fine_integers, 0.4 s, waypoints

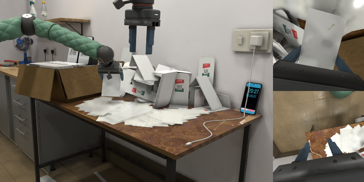R 625 -638 329, 2 6 -100, -6 100 6, 60. L 930 -92 143, 57 47 -67, -64 77 -2, 102. Camera 64 -1225 359, 67 72 -20, 73 -68 2
62527,-63792,32926,-867,31149,870,5990,93037,-9187,14337,-8046,21904,3336,10167

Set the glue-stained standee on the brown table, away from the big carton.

70358,-58154,33728,-3761,29769,3567,4411,90928,-17053,18763,-2835,22870,1067,9879
